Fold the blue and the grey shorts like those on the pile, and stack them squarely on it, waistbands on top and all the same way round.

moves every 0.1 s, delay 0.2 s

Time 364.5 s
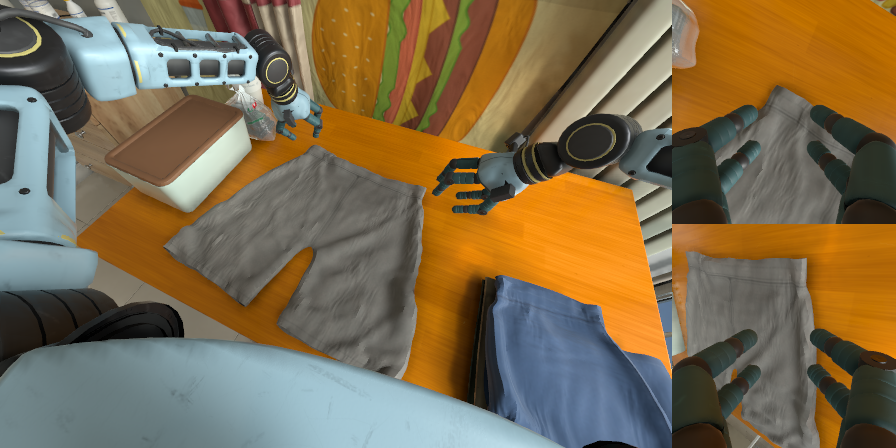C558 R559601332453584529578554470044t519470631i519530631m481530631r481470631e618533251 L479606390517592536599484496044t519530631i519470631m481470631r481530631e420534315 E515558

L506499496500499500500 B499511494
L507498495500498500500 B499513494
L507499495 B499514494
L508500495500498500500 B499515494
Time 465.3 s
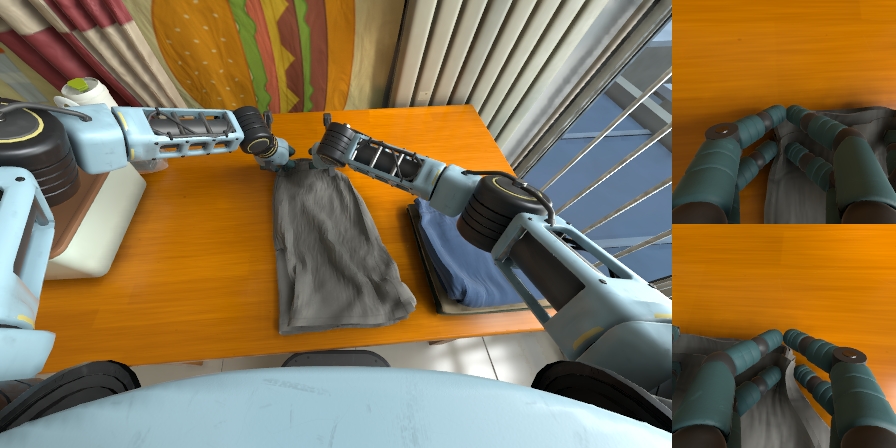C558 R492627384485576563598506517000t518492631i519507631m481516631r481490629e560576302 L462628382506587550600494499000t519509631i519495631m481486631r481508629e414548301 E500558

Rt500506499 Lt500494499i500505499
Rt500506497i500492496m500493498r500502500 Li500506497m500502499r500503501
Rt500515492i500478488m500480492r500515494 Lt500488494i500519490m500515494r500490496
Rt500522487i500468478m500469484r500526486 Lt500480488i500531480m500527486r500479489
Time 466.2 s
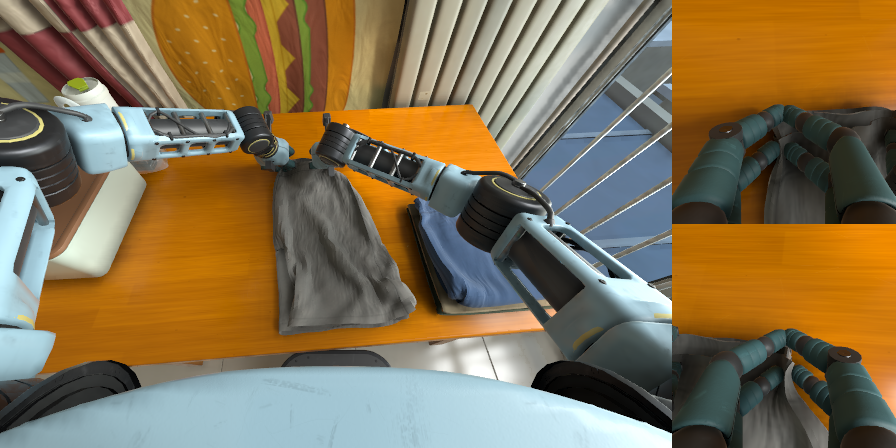C558 R492627384484576563598506517000t518497631i519506632m481513630r481493628e559576302 L462628382506587550600494499000t519504631i519495632m481490630r481507628e414548301 E500558

R501501499 L500500500
R501495499 L500494500501500500500
R500488499500499500500 L501487500501499500500
R500481500 L501481500
R500476499 L501477498e499487499
R500475498 L501475497
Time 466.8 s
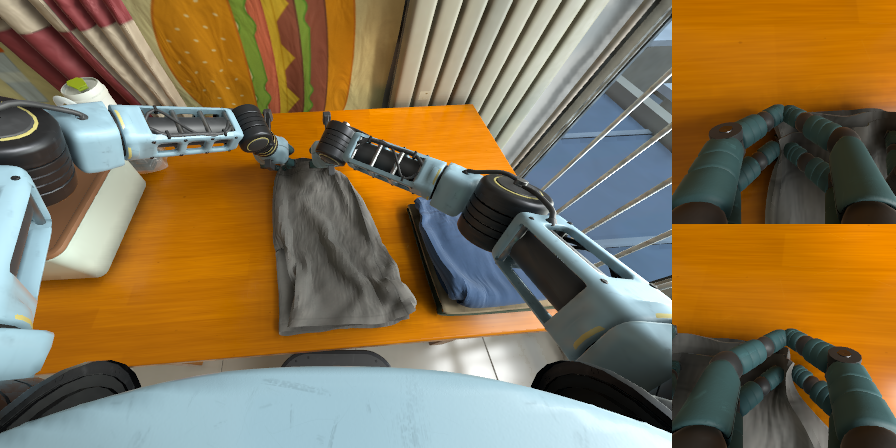C558 R492626384484576563598506517000t518497631i519506632m481513630r481493628e560575301 L462626381506586550600493500000t519504631i519495632m481490630r481507628e414547301 E500558

R500475496 L501475497
R501476496e504488504 L501475496
R501476495 L500476495
R501475495 L501475494
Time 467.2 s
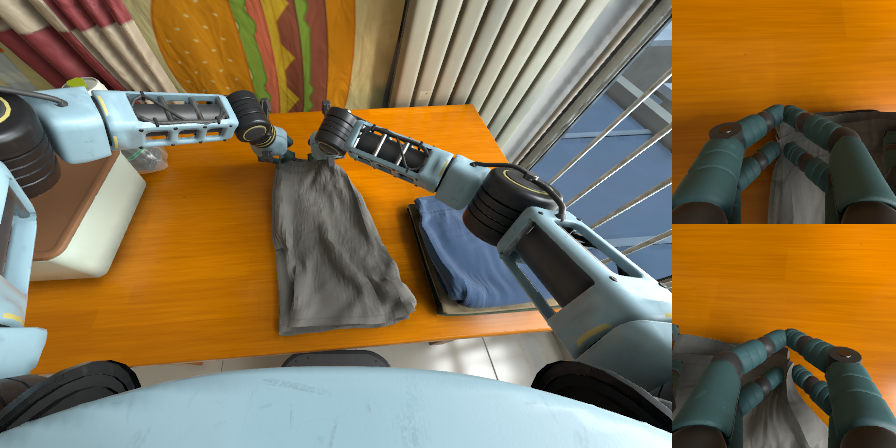C558 R492618383484576563598506518000t518497631i519506632m481513630r481493628e561573302 L462619381506586551600493500000t519504631i519495632m481490630r481507628e412543300 E500558

R501476494 L501476494
R501475494 L501476494
R501476494 L500477494
R501476493 L501476494
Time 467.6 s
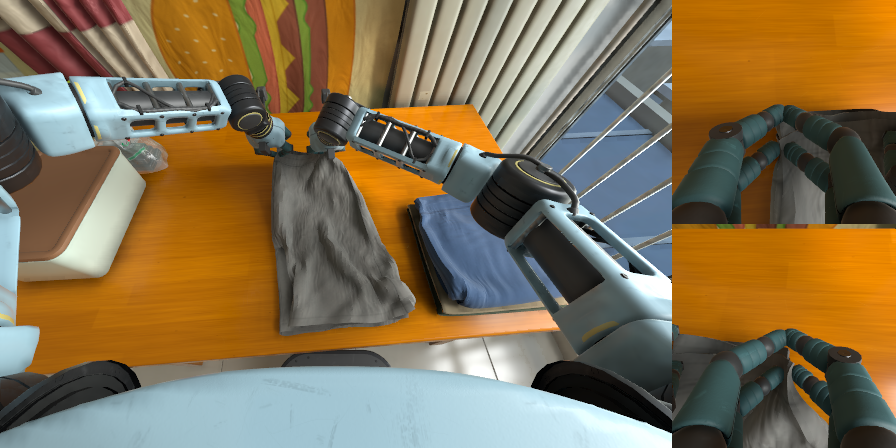C558 R492611382484576563598506517000t518497631i519506632m481513630r481493628e563570303 L463611379506586551600493500000t519504631i519495632m481490630r481507628e410539298 E500558

R501478494 L501477494
R501483495 L501483495
R501490497
hold
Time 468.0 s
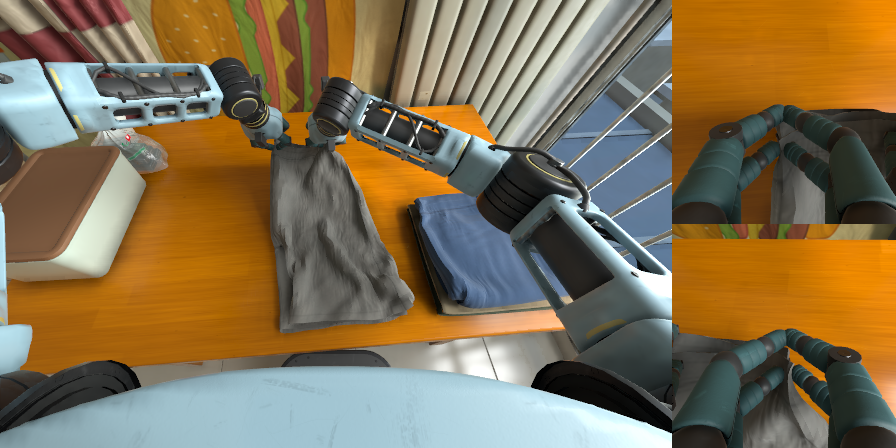C558 R492604380484576563598506517000t518497631i519506632m481512630r481493628e565567304 L463604378506586551600493500000t519504631i519495632m481490630r481507628e408536297 E500558

hold
L500499499
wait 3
R501499499 L501499499
hold
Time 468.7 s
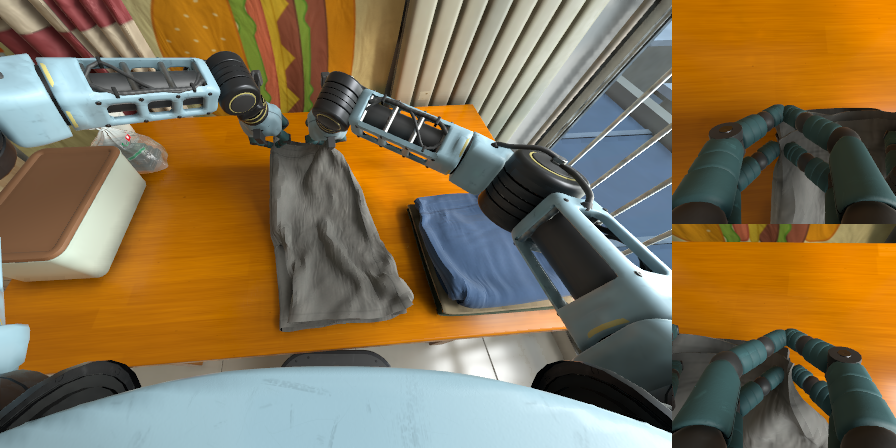C558 R492602380484576563598506517000t518497631i519506632m481512630r481493628e565567304 L463603377506586550600493500000t519504631i519495632m481490630r481507628e408535296 E500558

L502499499
hold
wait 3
R502485497500495500500 L502486497500503500500e500493498
R503472495500491500500 L503472496500506500500e497488495
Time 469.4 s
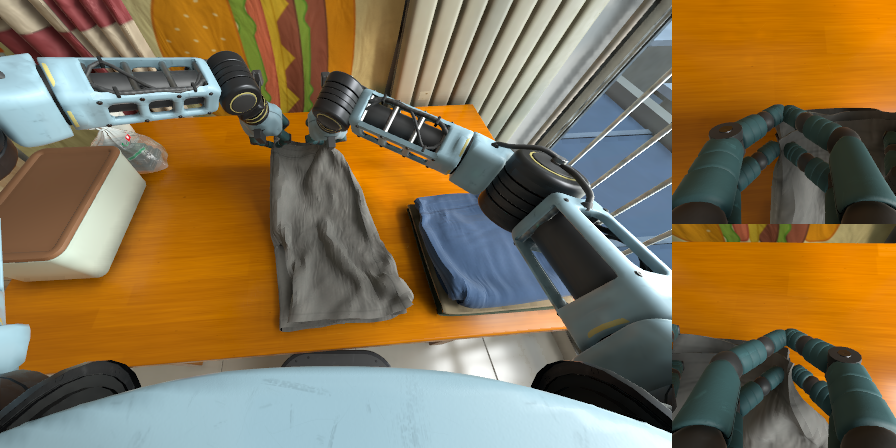C558 R492602380484576563598506517000t518497631i519506632m481512630r481493628e565566304 L463603378506586550600493500000t519504631i519495632m481490630r481507628e408535296 E500558

R504460494500487500500 L504460494500509500500e495483492
R505455493500486500500 L505455493500510501500e494484491
R504454492500486500500 L505454493500510501500
R504454492500486500500e512481501 L504454493500510501500
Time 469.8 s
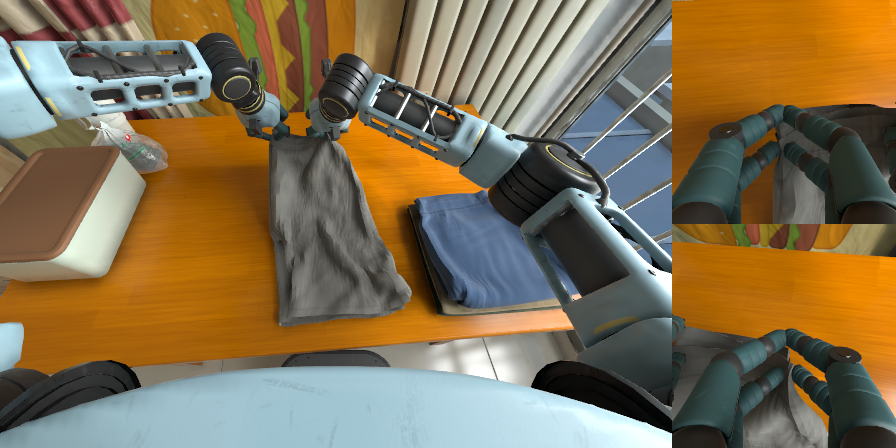C558 R493595379479576561596506526000t518497631i519506632m481512630r481493628e568564304 L464595377509586550600493494000t519504631i519495632m481490630r481507628e407532295 E500558

R504454491500485500500e511480501 L505454492500510500500
R504454491500485500500e511479500 L505454491500510500500
R504454489500484500500e508483500 L505455490500511500500
R504454489500484500500e506483500 L505455490500511500500
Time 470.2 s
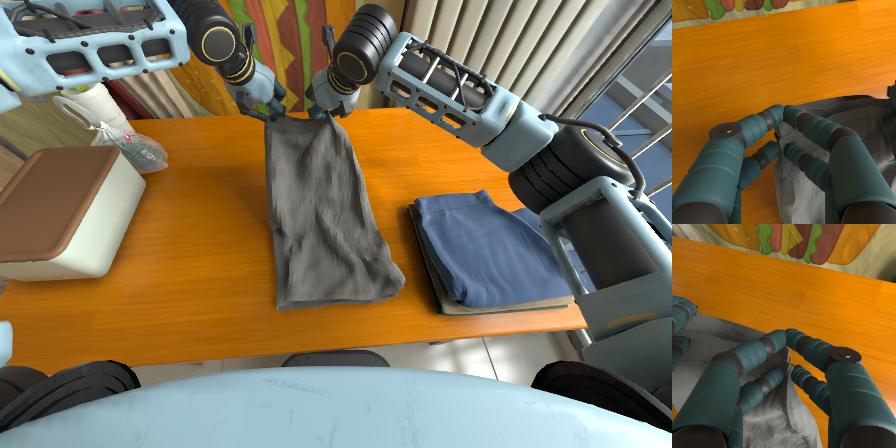C558 R494581377470576557591506541000t518497631i519506632m481512630r481492629e572558304 L465581375514586549598494483000t519504631i519495632m481490630r481507628e405528292 E500558

R504455488500483500500e505483500 L505455489500511500500
R504456487500483500500 L505455489500511500500
R504455487500483501500 L505456489500511500500
R504455487500484500500 L505455489500511500500
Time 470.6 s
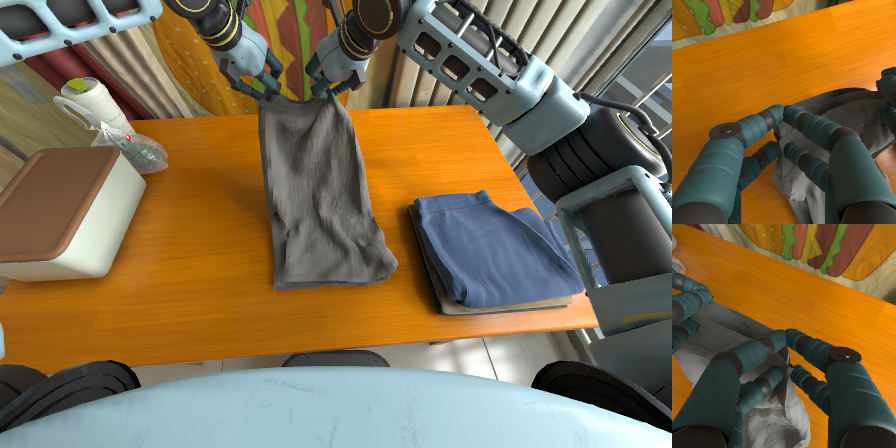C558 R494567374460576551583506556000t518497631i519506632m481511630r481492629e575553304 L467568372519586547596494472000t519504631i519495632m481490630r481507628e404524290 E500558

R504455488500484500500 L506455490500511500500
R504455489500484500500 L506455491500511500500
R504455490500484500500 L506455492500511500500
R504454491500485500500 L506455493500511500500e512487500
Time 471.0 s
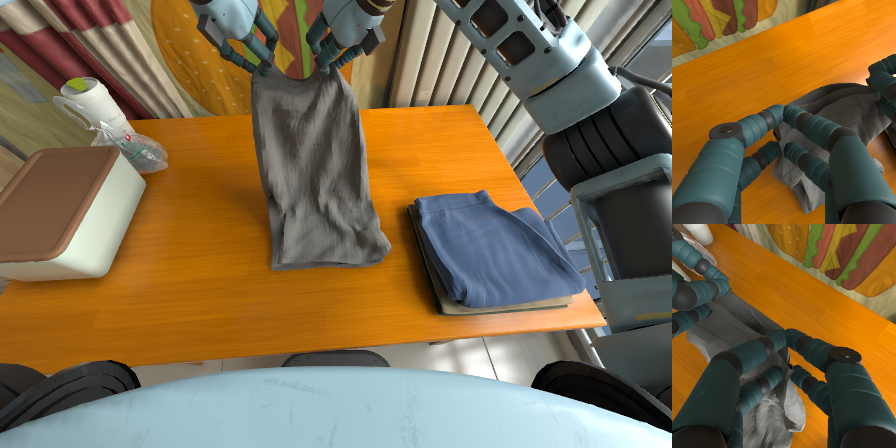C558 R495553370452576543572506569000t518497631i519506632m481511630r481492629e575548304 L468554369525586545592494461000t519504631i519495632m481490630r481507628e404521288 E500558

R504454491500485500500m500471482 L506454493500510500500e515485501
R504454491500485500500 L506454494500510500500e517485501
R505454492500485500500 L506454494500510500500
R505457493500486500500 L506457495500510500500
